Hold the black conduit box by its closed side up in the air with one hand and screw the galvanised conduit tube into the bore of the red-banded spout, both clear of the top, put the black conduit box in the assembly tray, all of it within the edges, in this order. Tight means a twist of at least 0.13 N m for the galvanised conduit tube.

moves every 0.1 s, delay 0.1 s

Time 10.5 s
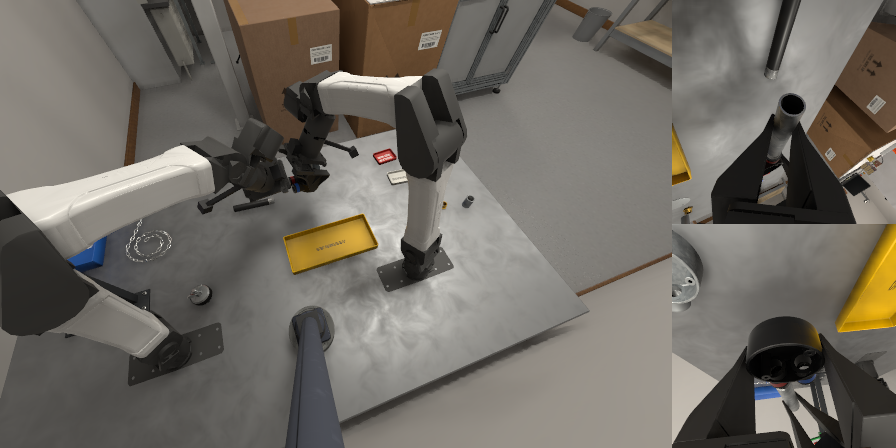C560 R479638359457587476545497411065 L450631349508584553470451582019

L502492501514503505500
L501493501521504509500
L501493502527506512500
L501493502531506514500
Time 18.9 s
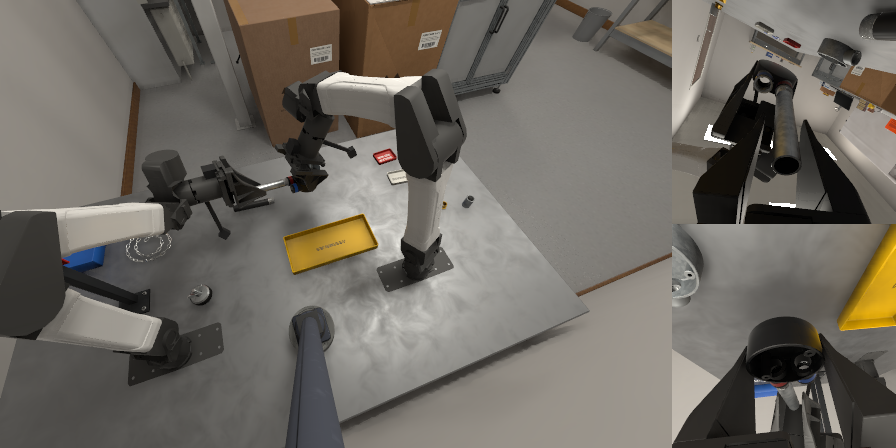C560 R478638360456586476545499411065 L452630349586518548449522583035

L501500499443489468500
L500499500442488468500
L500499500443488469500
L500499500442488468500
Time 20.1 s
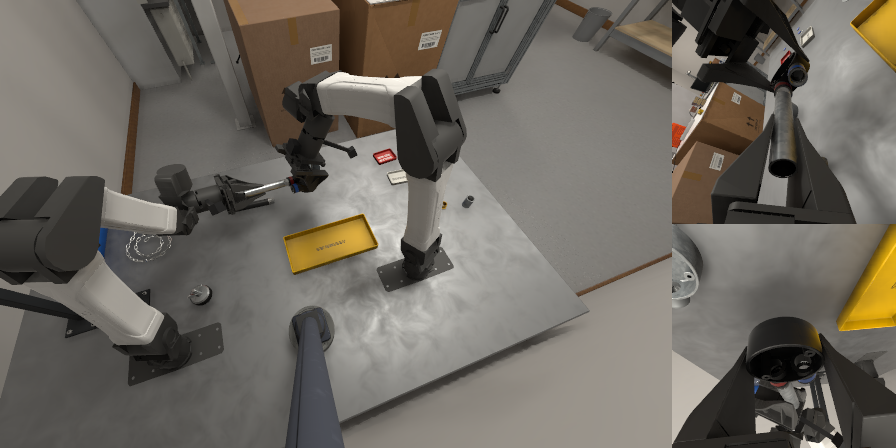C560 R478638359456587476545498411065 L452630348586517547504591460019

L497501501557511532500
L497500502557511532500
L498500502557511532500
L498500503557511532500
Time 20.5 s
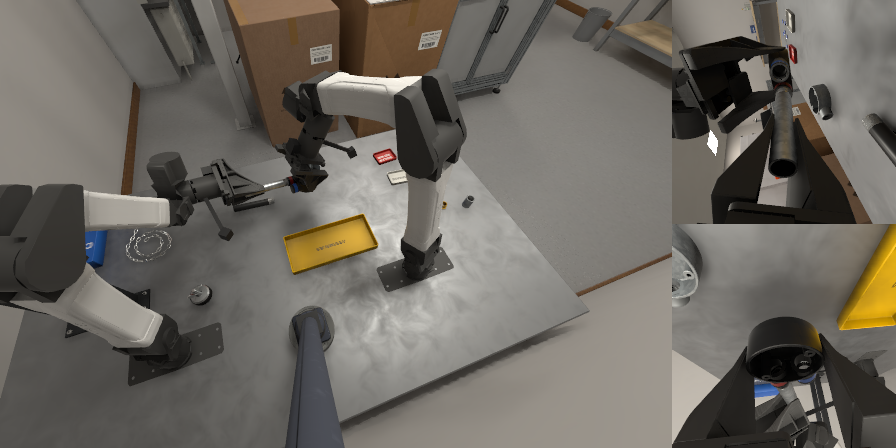C560 R478638359455586476545498411065 L452631348586517547464587533019

L498499503558511532500
L498498503559511532500
L498498503559511533500
L498497503558511532500
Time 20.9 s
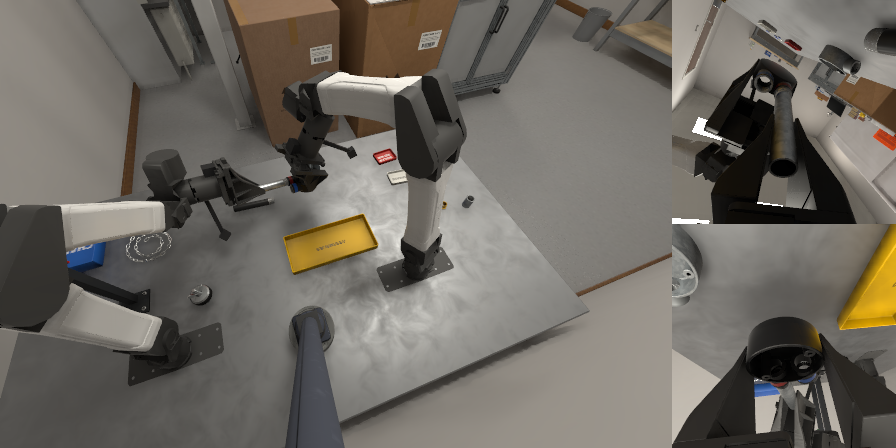C560 R478638359455586476545498411065 L452631349587517547450521584019

L499497503558510532500
L499497503559511532500
L499497502559510532500
L499497502559511532500
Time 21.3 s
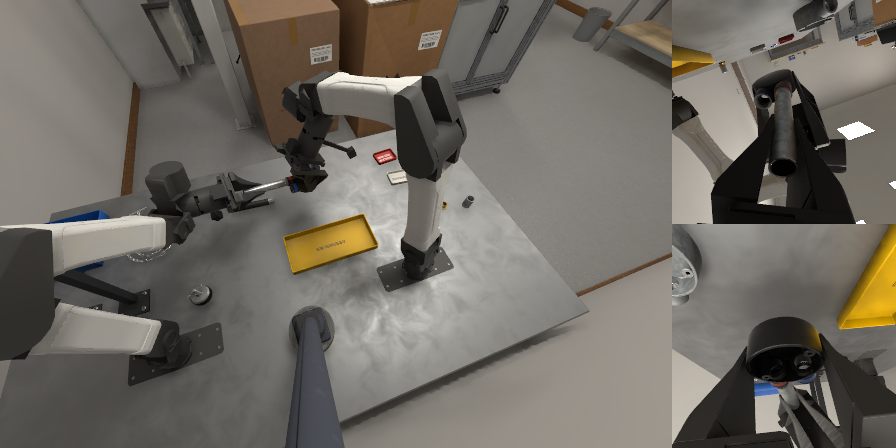C560 R478638359455586475546498411065 L452630350586518547472440575019

L499496501558510532500
L499497502550509528500
L499497501541507522500
L500498501525504513500
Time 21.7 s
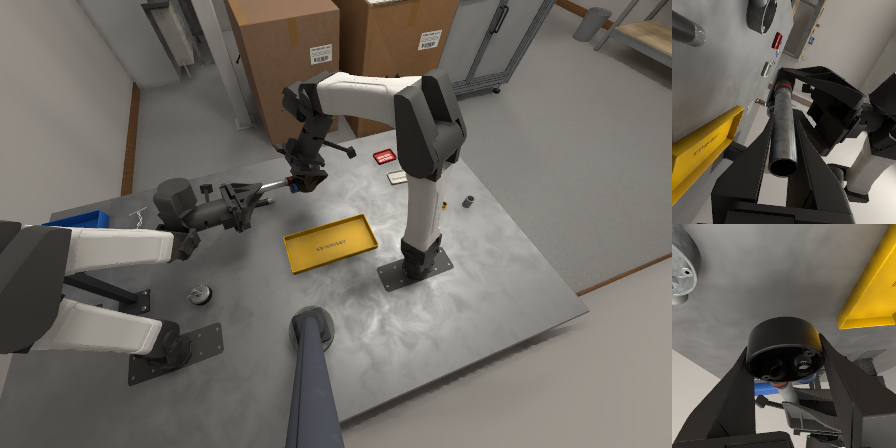C560 R478638359455586475546498411065 L452630350586518548512402516019

hold
L500498501504500502500
hold
hold
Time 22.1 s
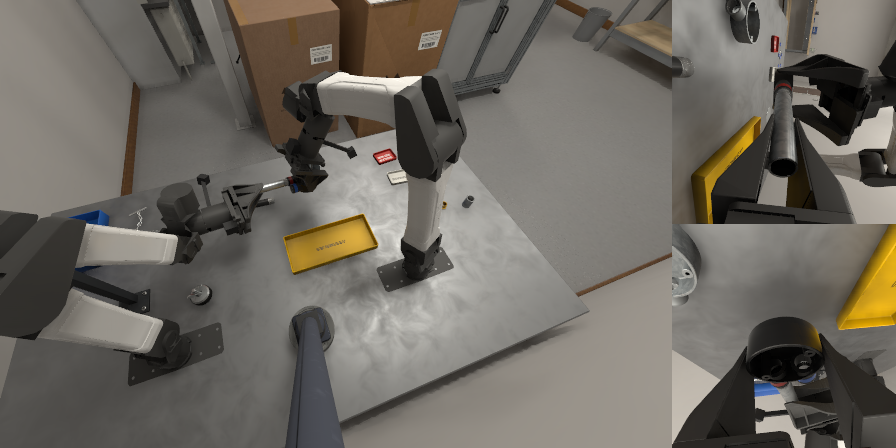C560 R478638359455586475546498411065 L452630350586518548523403495019

L498499501489497494516
L499498501476494486500
L497499502460490478500
L497499502450489472500
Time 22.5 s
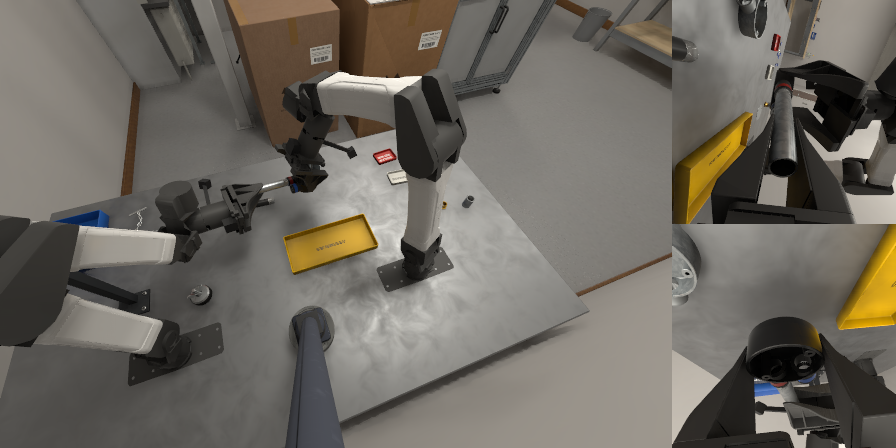C560 R478638359455586475546498411065 L452630350586518548512402515019

L499499500445488469500
L500500499443488468500
L500500499442488468500
L499499499443488468500
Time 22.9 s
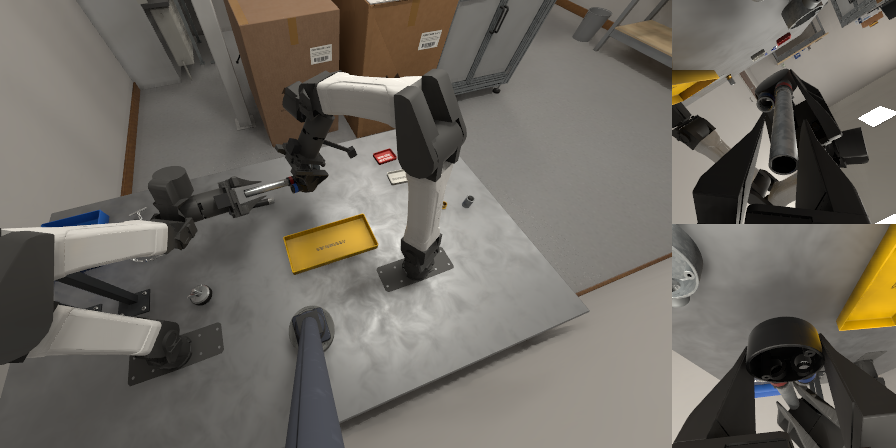C560 R478638359456586476546498411065 L452630350586518548471440575035

L500499499442488468500
L500501498442488468500
L500502499442489468500
L500502498442489467500
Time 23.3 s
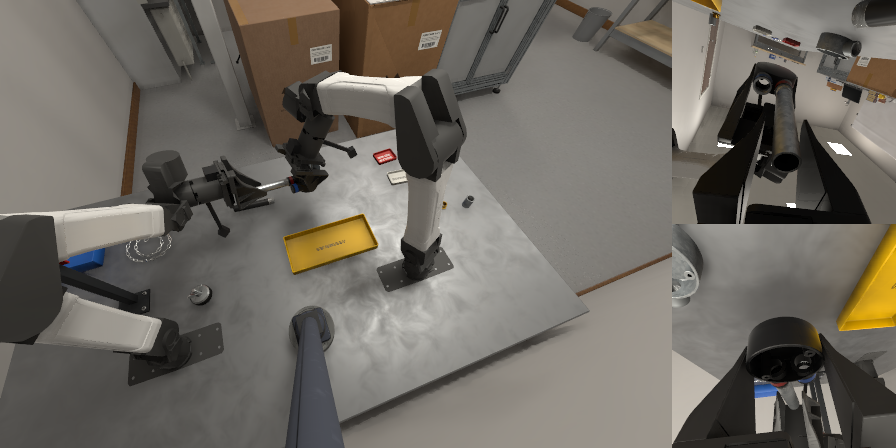C560 R478638360456586476546498411065 L452630349586518548449521584035

L500500499441488467500
L500499499442488468500
L500498500443489469500
L499499500444489469500
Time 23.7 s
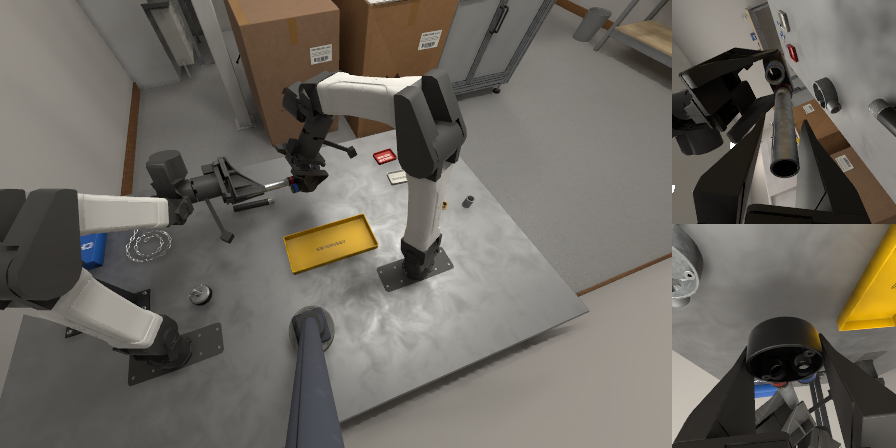C560 R478638360456586476546498411065 L452631348586518547464588531035

L500499500443488468500
L500499499444488469500
L500500499450490473500
L500501499462493480465
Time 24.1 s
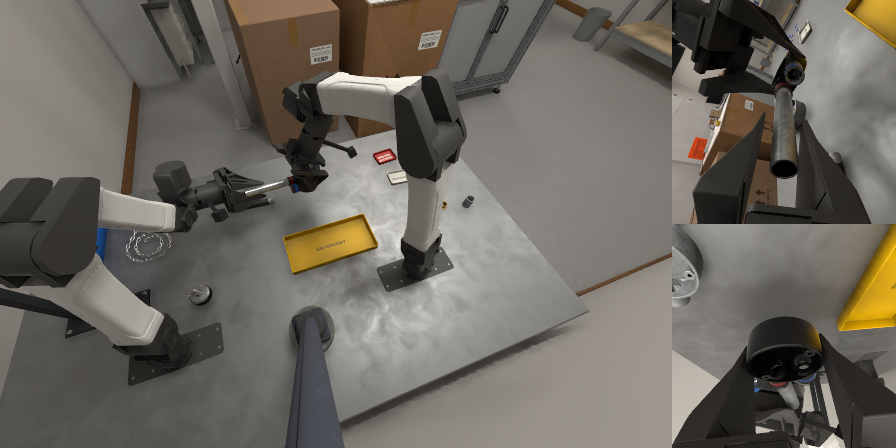C560 R478638360456586476546498411065 L453630348586518547504591459035

L499501500489498494500
L498501500515503508500
L500502499537508520500
L500502500550511527500
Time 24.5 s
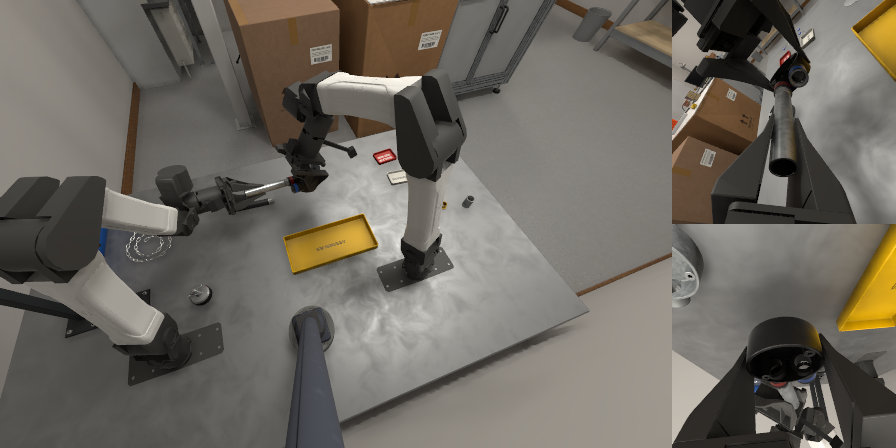C560 R478638360456587476546498411065 L452630348586518547508588453019

L499501500556512530500
L498501501558511532500
L498500501558511532500
L498500502558511532500
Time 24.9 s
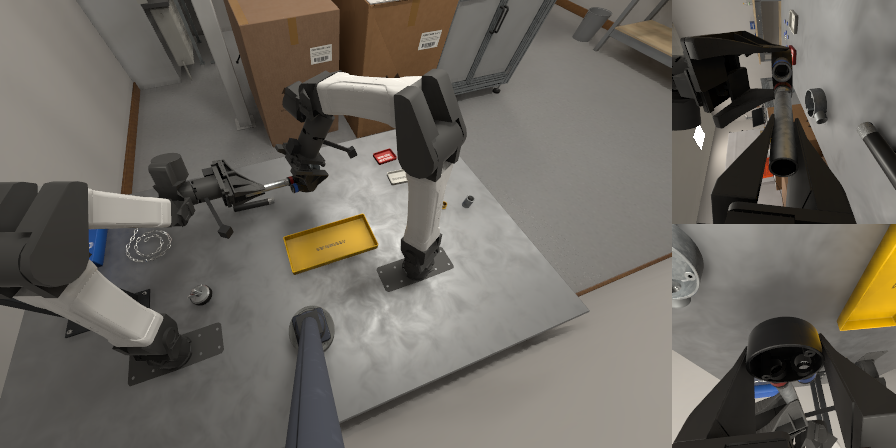C560 R478638360456586476545498411065 L452631348586517547469592524019

L498499503558512532500
L498499503558511532500
L498498503558511532500
L498497503559511532500
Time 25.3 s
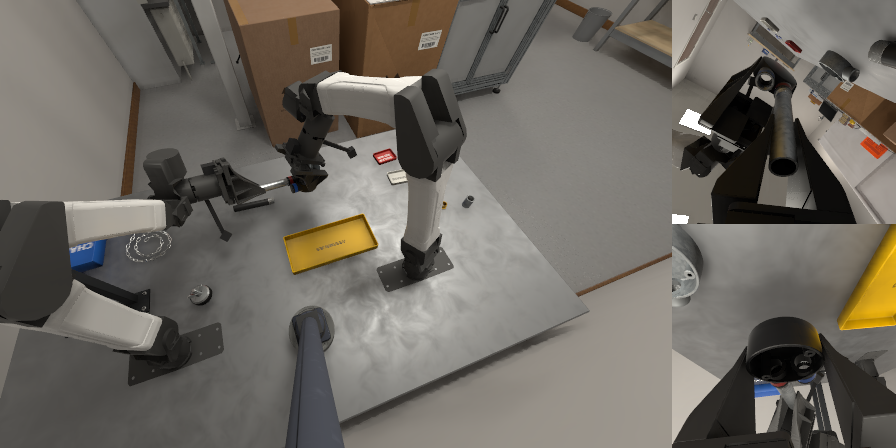C560 R478638360455586476545498411065 L452631349587517547450532580019

L498497503559511533500
L498497502559511533500
L499497502558510532500
L499497502559511532500
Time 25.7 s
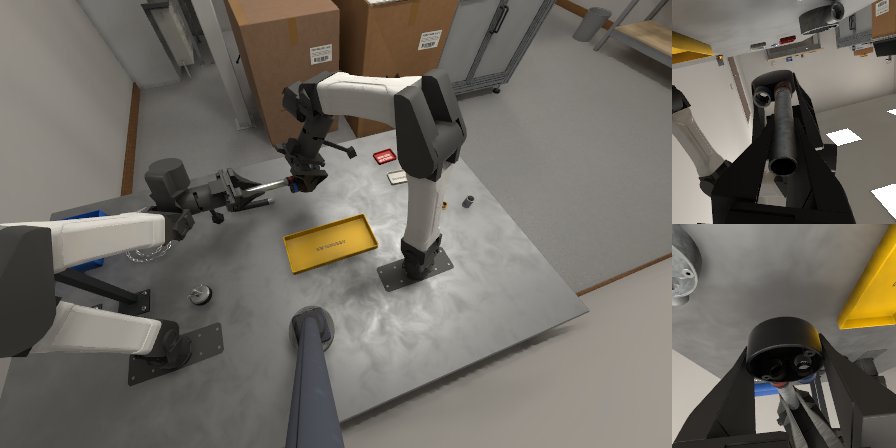C560 R478638359455586475545498411065 L452630350586518547467449580019

L499497502559511532500
L499497501557510531500
L499497501551509528500
L499498501538506521516
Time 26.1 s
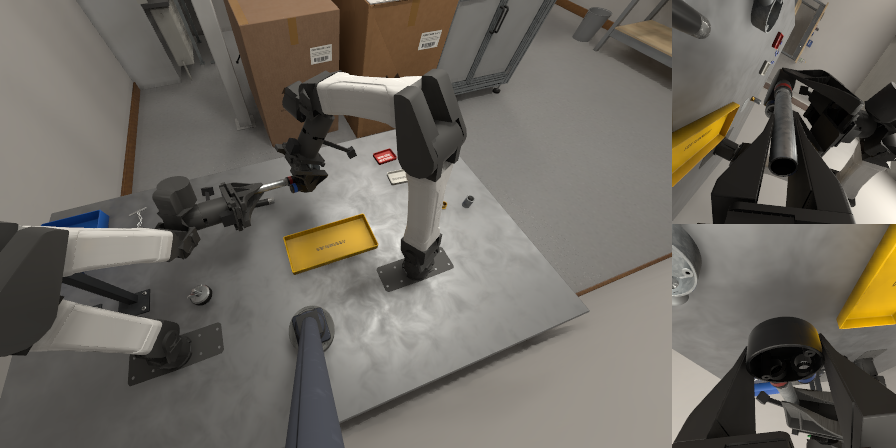C560 R478638359455586475546498411065 L452630350586518548508403522019

L501499500512502506500
L500500500486497492500
L498501501463492480500
L498500501450489472500
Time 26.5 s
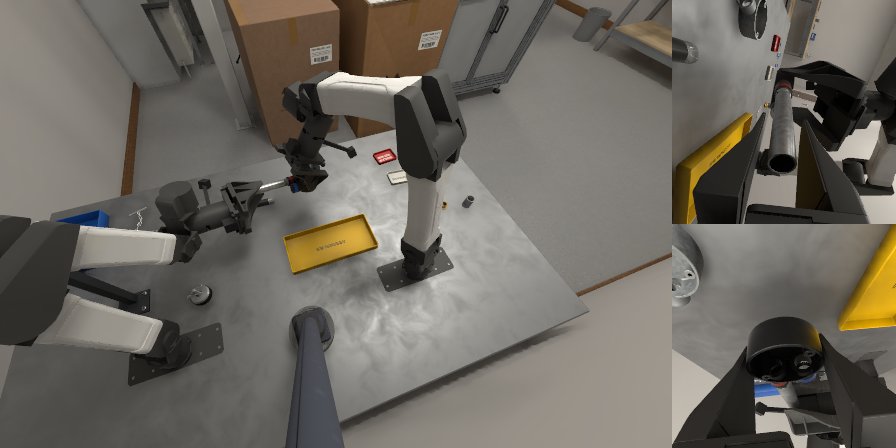C560 R478638360456586476546499411065 L452630350586518548512402515035

L499498501444488468500
L501498499443488468500
L500499499443488468500
L500499499443488468500
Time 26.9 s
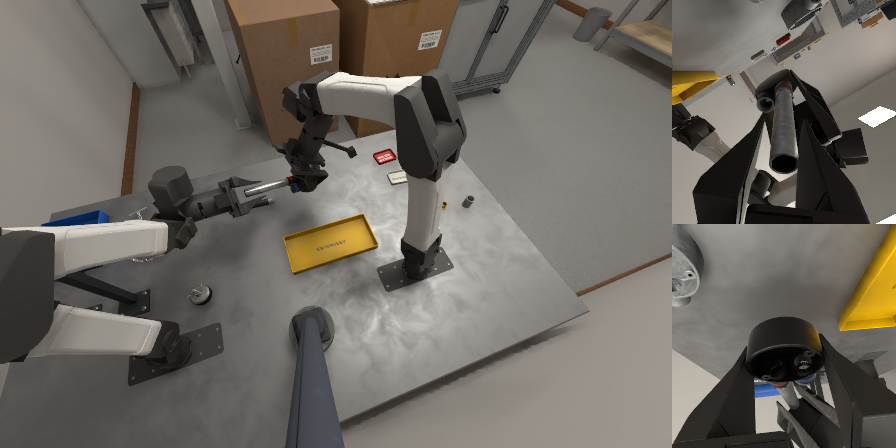C560 R478638360456586476546499411065 L452631350586518548471440575035

L500499499443489468500
L500501499442489467500
L500501499442488468500
L500502498442488469500
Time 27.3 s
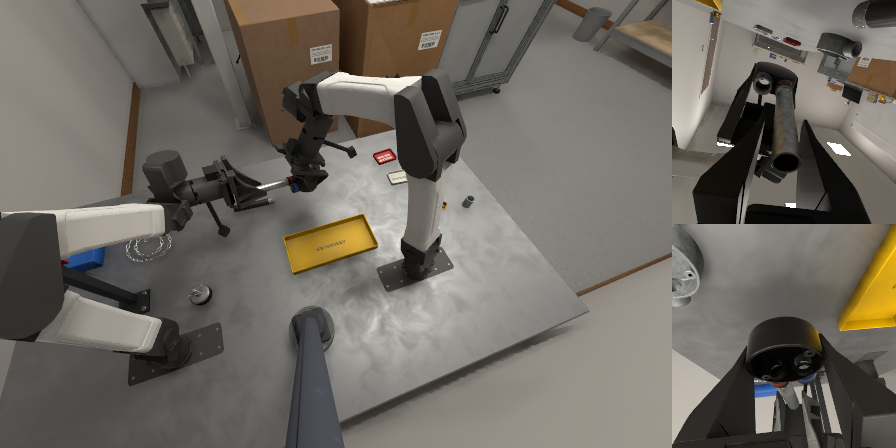C560 R478638360456586476546499411065 L452631349586518548449522583035

L501500499443489468500
L500500499442489467500
L500499499443489468500
L500498500442488469500
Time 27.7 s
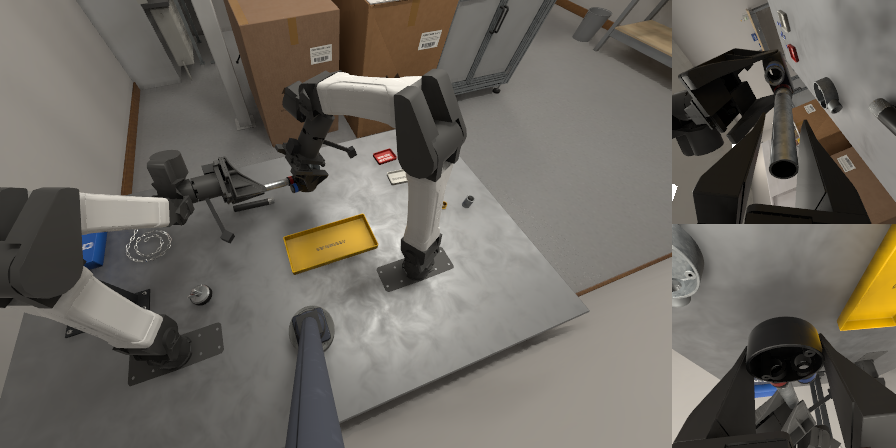C560 R478638360456586476546499411065 L452631348586518547465588532035

L501498500442488469500
L501500499444489469500
L500501499450490472500
L499501499461492479500
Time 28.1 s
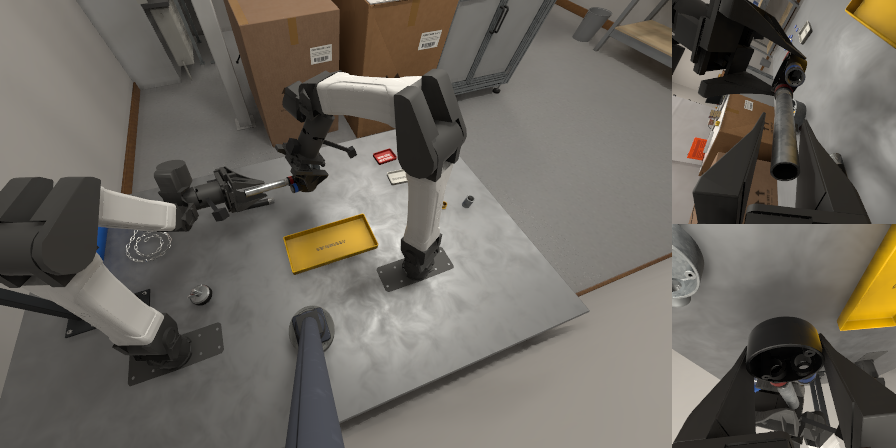C560 R478638360456586476546499411065 L453630348586518547504591459035

L498500500476495487500
hold
hold
hold
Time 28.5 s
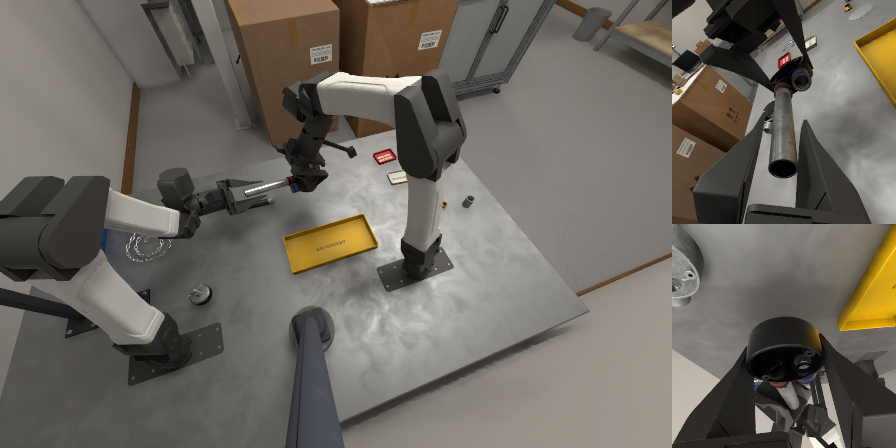C560 R478638360456586476546499411065 L453630348587518547520574436035

L500502499512503507465
L500502499526505514500
L500501500541509522500
L500501500551511527500
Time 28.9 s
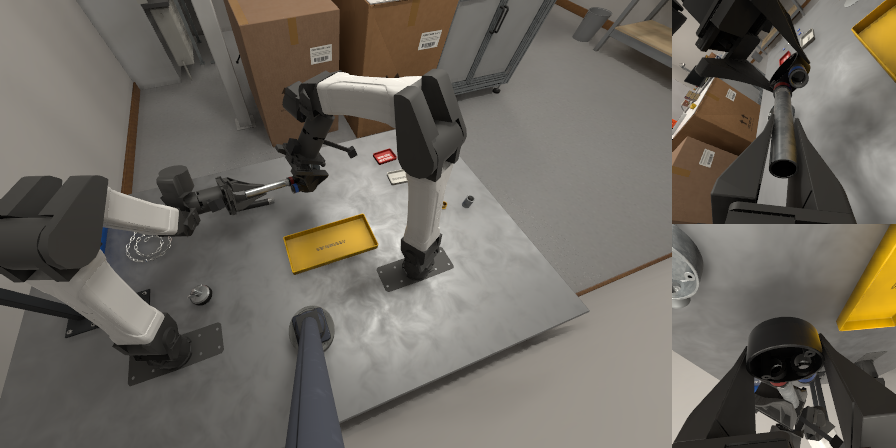C560 R478638360456587476545498411065 L453631348586517547508588453019

L499501500556512531500
L498500501558511532500
L498500502557511531500
L498499503558511531500
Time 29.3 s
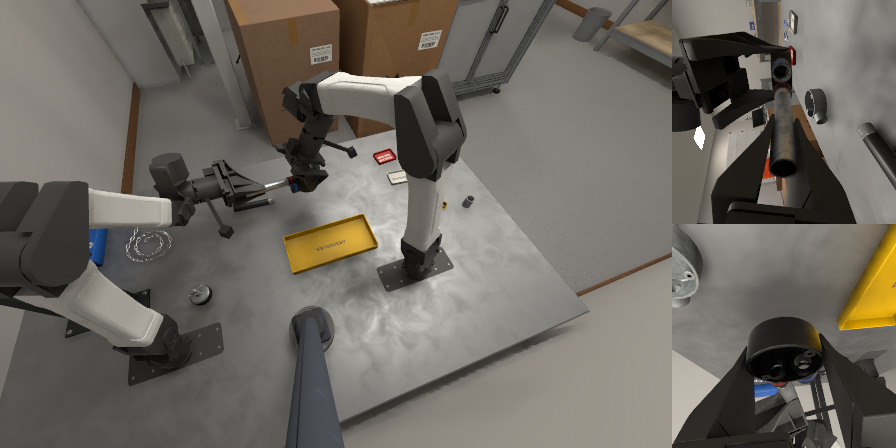C560 R478638359455586476545498411065 L453631348586517547468592524019

L498498503558511532500
L498497503559511532500
L499497503560511532500
L499496503559511531500
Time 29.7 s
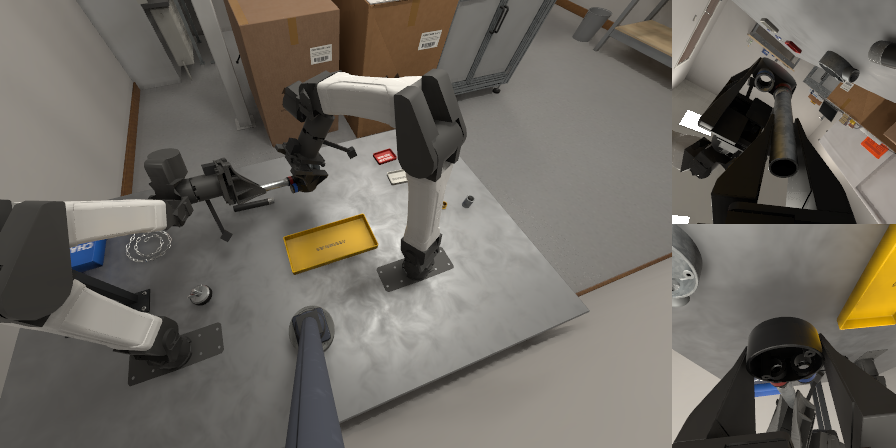C560 R478638359455586476545498411065 L452631349587518547450532581019

L499495502559511532500
L499495502559511532500
L499495502559511531500
L500495502560511532500
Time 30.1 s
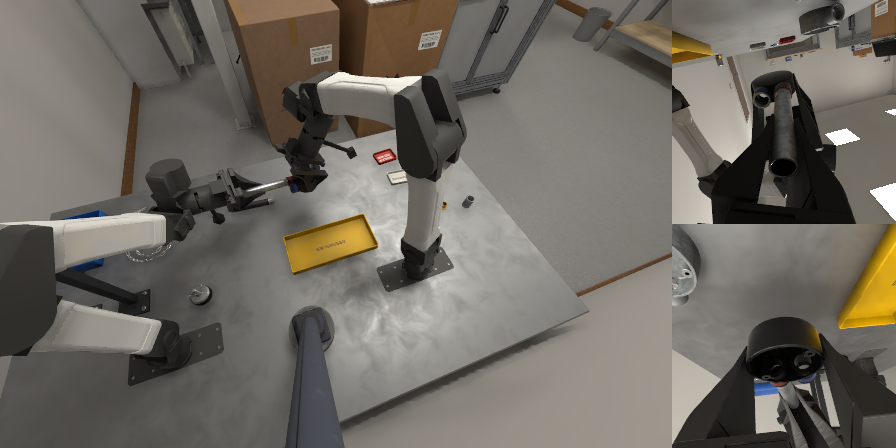C560 R478638359455586475545498411065 L452631350586518547467449580019

L500495501560511532500
L500494501558511531500
L500495501550510527500
L501496500538507520516
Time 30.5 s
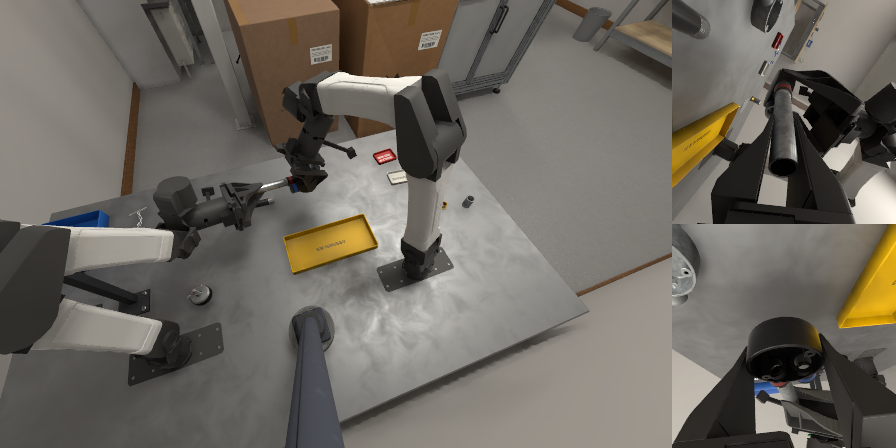C560 R478638359455586475545498411065 L452630350586518548507403523019

L502497500513502506500
L500497501487497492500
L499499501464493480500
L499499501451490472500
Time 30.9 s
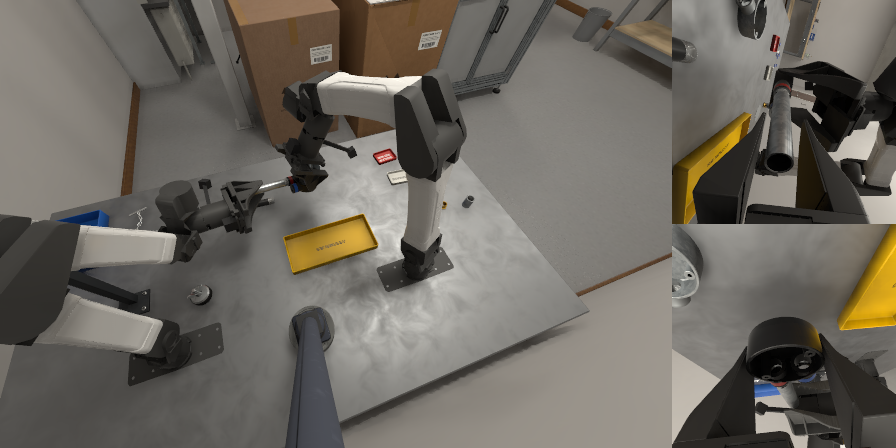C560 R478638360455586476545498411065 L452630350586517548514402509035

L501499499445489469500
L502499499443489468500
L501499499443489468500
L500499499443489468500
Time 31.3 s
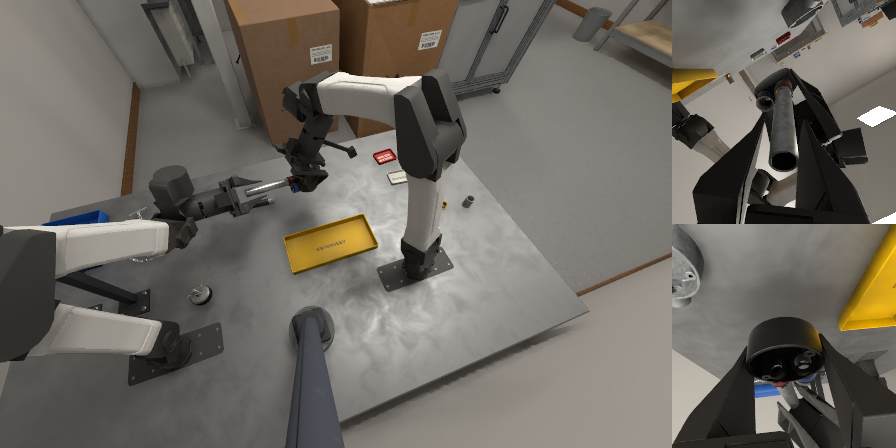C560 R478638360456586476545498411065 L452630350586517548471441575035

L499500499443489468500
L500501498443489469500
L500502498442489469500
L500502498441489468500
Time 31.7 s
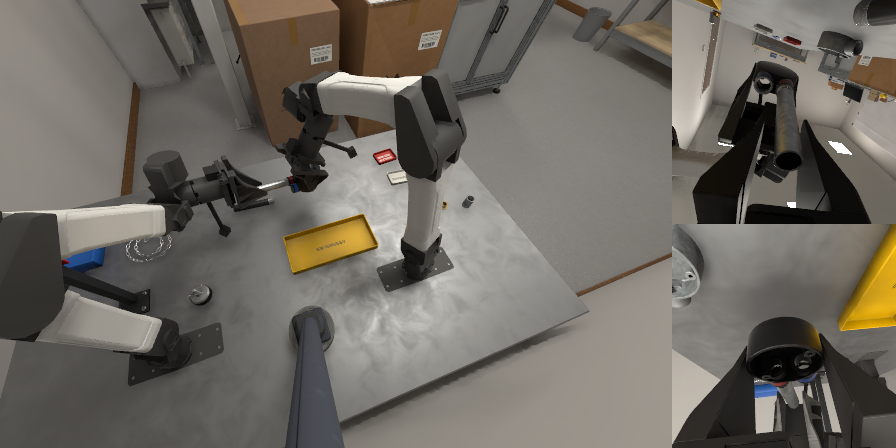C560 R478638360456586476545498411065 L452630349586517548450521584035

L500501499441489468500
L500500499442489469500
L500499500443488469500
L499499500443488469500
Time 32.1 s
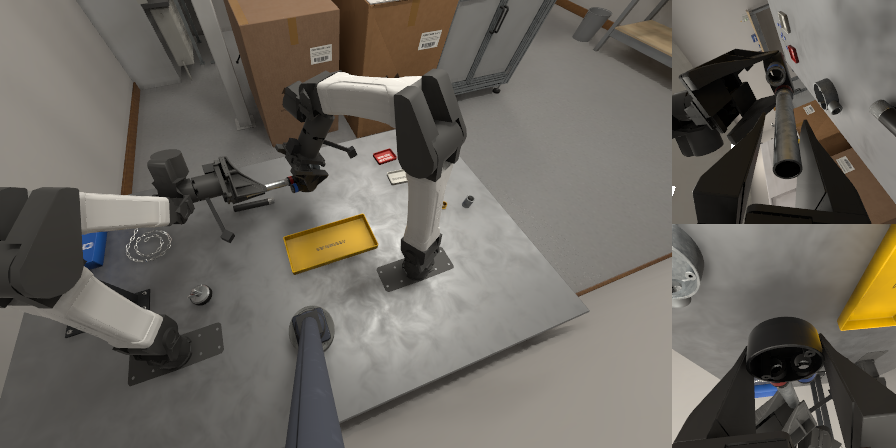C560 R478638360456586476545498411065 L453631348587518547465588531035

L500499500443488468500
L500500499444489469500
L500501498450490473500
L499500499463493480465
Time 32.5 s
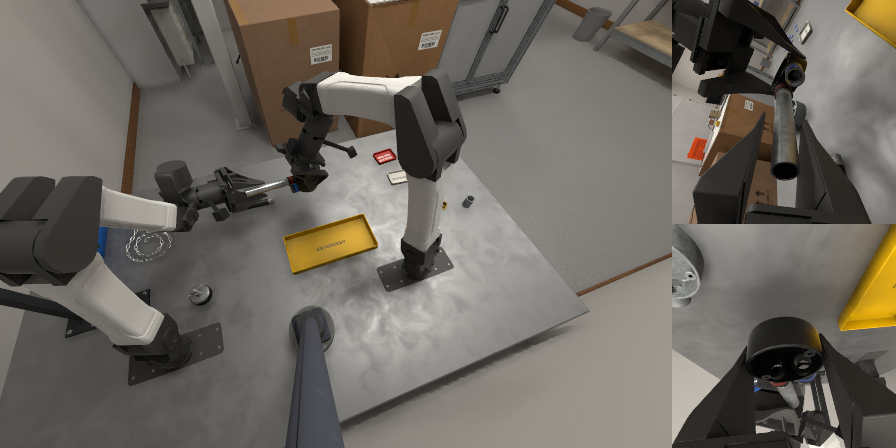C560 R478638360456586476545498411065 L453630349586517547499594467035

L499500500489498494500
L499501501515503508500
L499502501537507520500
L500502500549510527500
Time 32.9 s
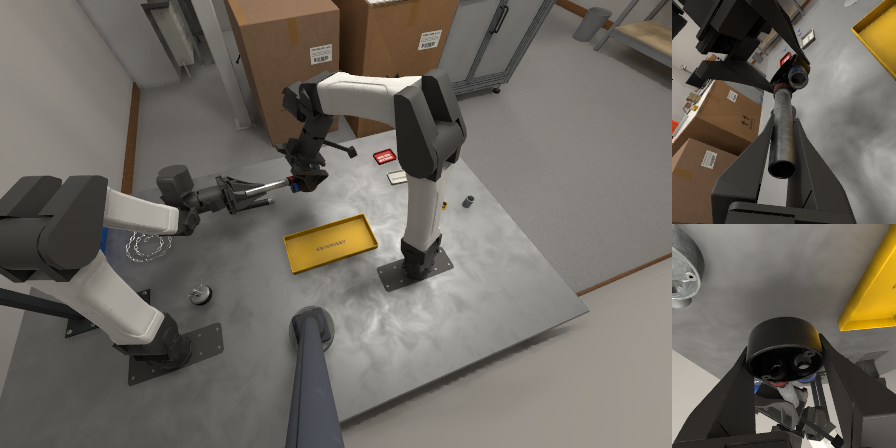C560 R478638360456586476545498411065 L453630348587517547508588454019

L499501501555511530500
L497500502556511531500
L498500502558511532500
L498499502558511532500
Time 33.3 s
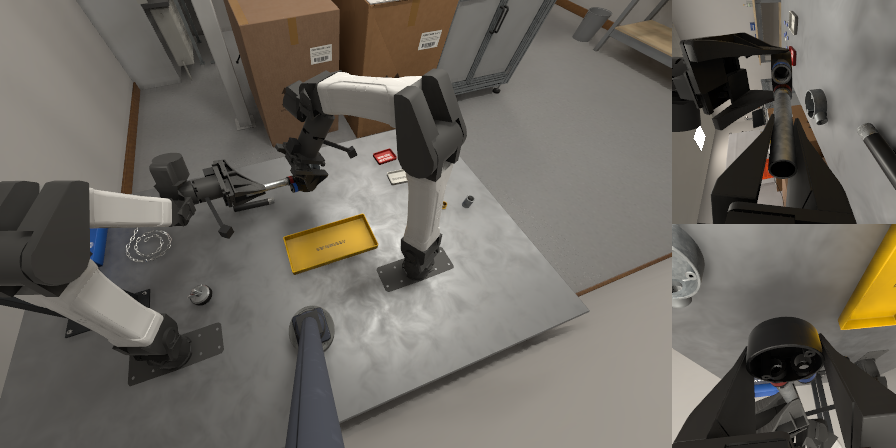C560 R478638360455586476545498411065 L453631348587517547469592524019

L499498503559511532500
L499497503559511532500
L500496503559511532500
L500495503560511532500
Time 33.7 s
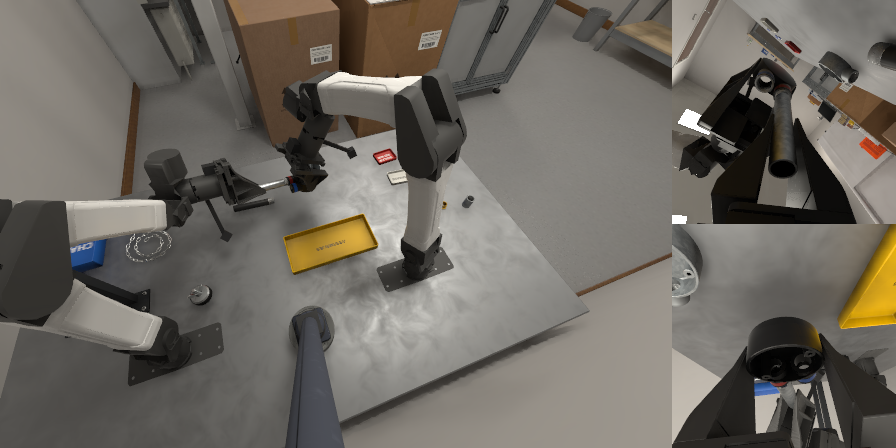C560 R478638359455586475545498411065 L452631349586518547450533580019

L500494503560511532500
L500494502559511531500
L501494502559512531500
L501494502560512532500
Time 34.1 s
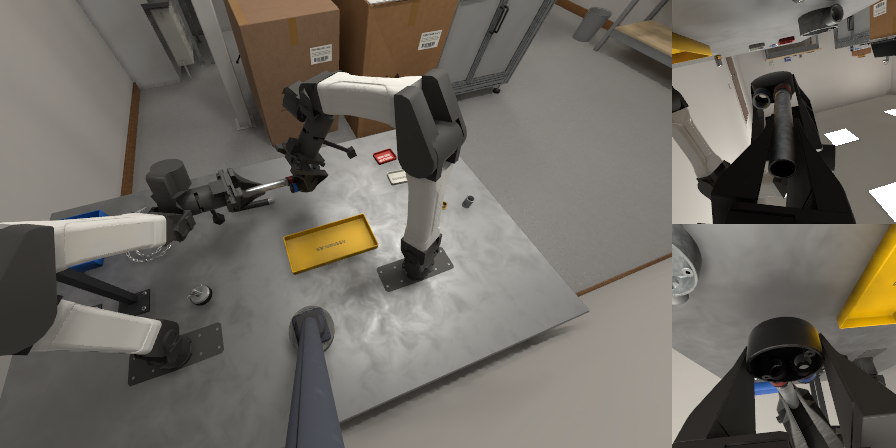C560 R478638359455586475546498411065 L452631350586518548467449579019

L501494501560512532500
L501493500559511531500
L502494500551510527500
L502495500541508521500
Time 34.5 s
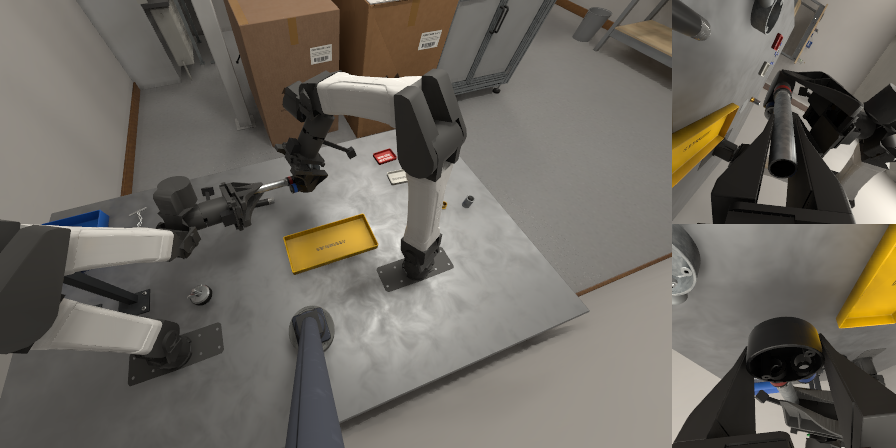C560 R478638359455586475546498411065 L452630350586518548502405531019

L501496500526505513500
hold
hold
L502497500491498494516
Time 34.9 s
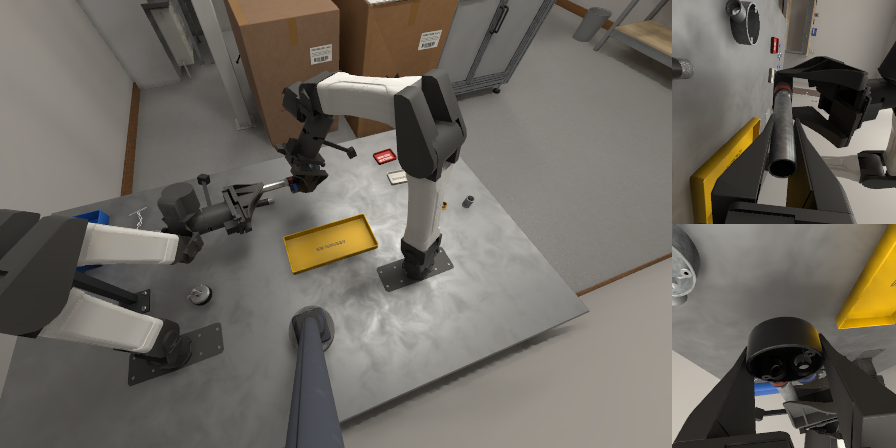C560 R478638359455586475546498411065 L452630350586517548522403495019

L501497500477496486500
L500497500461493478500
L500498500450491472500
L502499499445489469500
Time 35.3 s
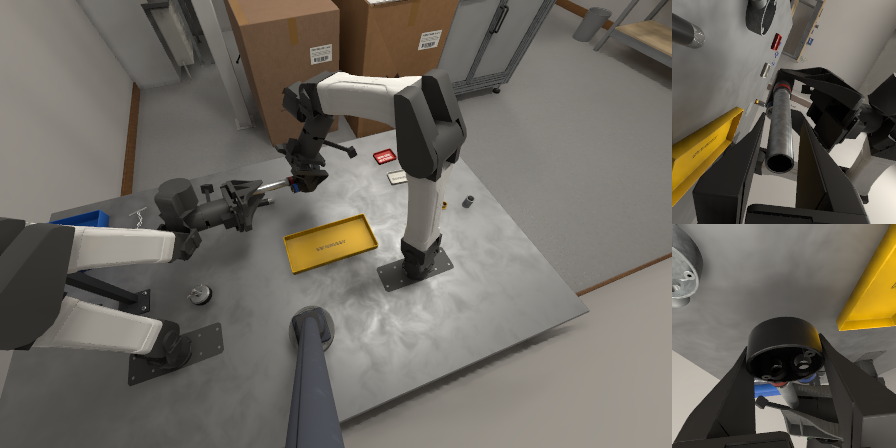C560 R478638360456586476546498411065 L452630350586517548502405531035

L502500499443489468500
L500500499442489468500
L499499500443489468500
L500501499442489468500
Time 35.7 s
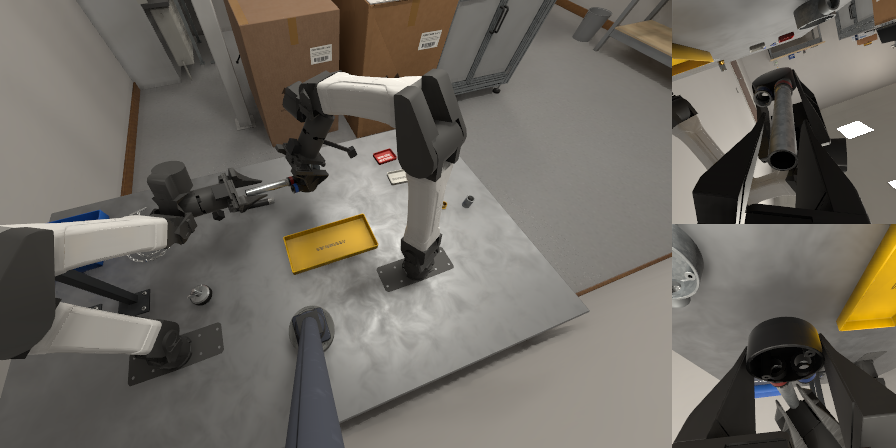C560 R478638360456586476546498411065 L453630350586517548463458583035

L500502498441489468500
L500502498442489469500
L499501499443489469500
L500500499442489468500
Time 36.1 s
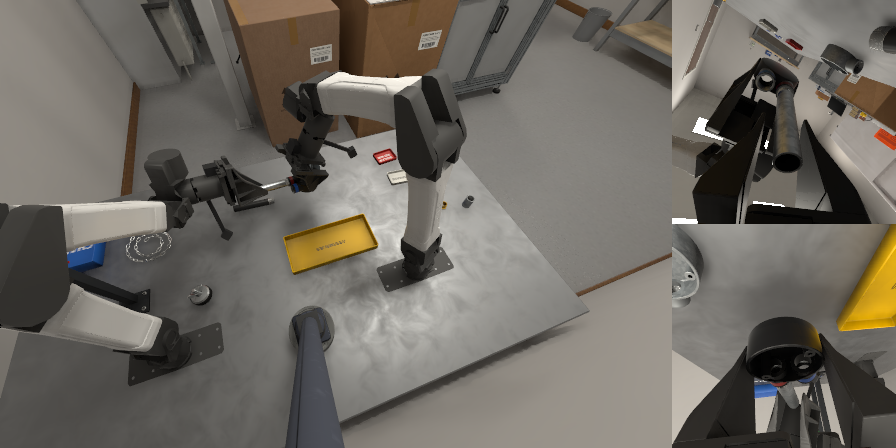C560 R478638360456586476546498411065 L453631349586517547450532580035

L500500499442488468500
L500499499442489469500
L500499499442489469500
L500499500443488469500
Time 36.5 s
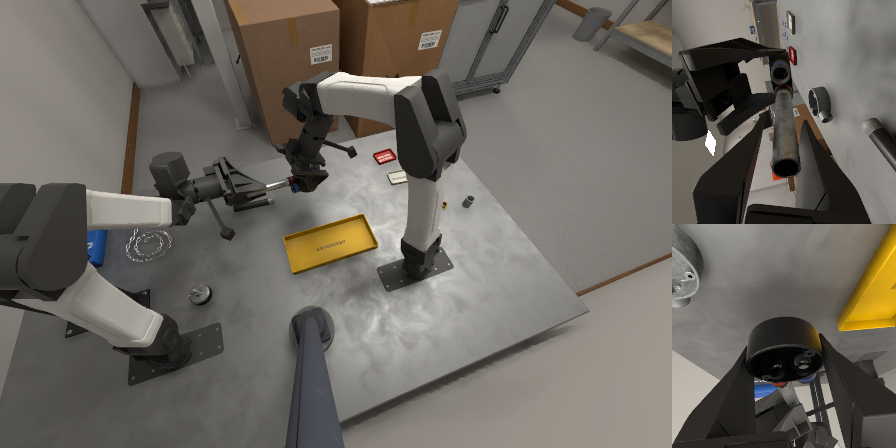C560 R478638360456586476546498411065 L453631348587518547473596513035

L500499500443488469500
L500500499451490473500
L499501500463493480465
L498501500489498494500
